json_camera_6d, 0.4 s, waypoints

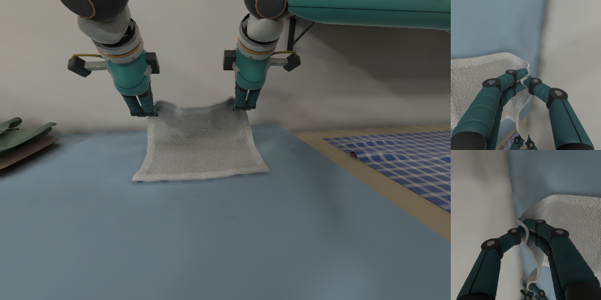R 31 -110 458, -10 34 94, 9 94 -33, 0, tips 0 -5 146, 12 4 147, -12 5 147. L -157 -92 429, -9 34 94, -10 -94 33, 0, tips 0 2 146, 12 -5 147, -12 -6 147. Base. Head -8 23. Camera 981, 0 -92 -39
{"right": {"position": [0.031, -0.110, 0.458], "rotation": [0.991, -0.056, 0.125, 0.095, 0.939, -0.330], "gripper": 0.000, "thumb": [0.000, -0.005, 0.146], "index": [0.012, 0.004, 0.147], "middle": [-0.012, 0.005, 0.147]}, "left": {"position": [-0.157, -0.092, 0.429], "rotation": [-0.991, 0.063, -0.121, -0.099, -0.939, 0.328], "gripper": 0.000, "thumb": [0.000, 0.002, 0.146], "index": [0.012, -0.005, 0.147], "middle": [-0.012, -0.006, 0.147]}, "base": [0.000, 0.000, 0.000], "head": [-0.148, 0.398]}

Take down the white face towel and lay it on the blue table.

{"right": {"position": [0.048, -0.052, 0.419], "rotation": [0.990, -0.060, 0.125, 0.106, 0.905, -0.412], "gripper": 0.000, "thumb": [0.000, 0.024, 0.127], "index": [0.012, -0.019, 0.133], "middle": [-0.012, -0.019, 0.133]}, "left": {"position": [-0.142, -0.035, 0.389], "rotation": [-0.991, 0.068, -0.120, -0.112, -0.905, 0.411], "gripper": 0.000, "thumb": [0.000, -0.027, 0.125], "index": [0.012, 0.020, 0.133], "middle": [-0.012, 0.018, 0.134]}, "base": [0.000, 0.000, 0.000], "head": [-0.148, 0.398]}
